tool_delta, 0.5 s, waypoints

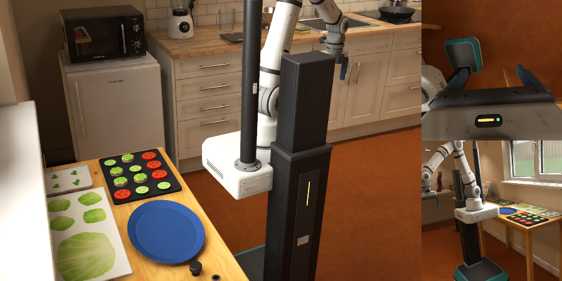R 493 599 1752, 0 100 0, 90 0 44, 110. Base. Camera 870, 0 45 89, 100 1 0

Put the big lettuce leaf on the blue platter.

R499500608 B500500500
